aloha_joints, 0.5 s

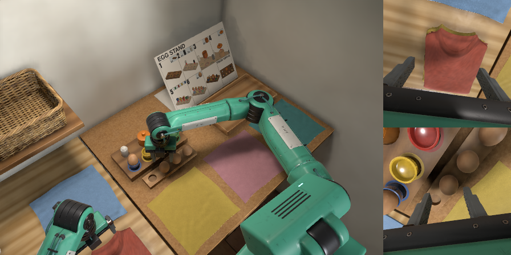R joints 89 27 -85 94 -92 94 -68, 605 -83 96, 1 0 -100, -71 -71 -1, 56. L joints 95 60 -80 121 100 -101 61, 477 280 169, -1 0 -100, 0 -100 0, 110. Torso joints 524. Base. Camera 90 266 1070, 44 -43 -79, -69 -72 1
[1.659, 1.055, -1.400, 2.107, 1.739, -1.765, 1.072, 1.00, 1.549, 0.473, -1.484, 1.639, -1.597, 1.644, -1.193, 0.51, 0.524, 0.000, 0.000, 0.000]

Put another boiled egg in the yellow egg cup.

[1.659, 1.055, -1.401, 2.107, 1.738, -1.765, 1.072, 1.00, 1.481, 0.478, -1.523, 1.645, -1.658, 1.583, -1.192, 0.48, 0.524, 0.000, 0.000, 0.000]
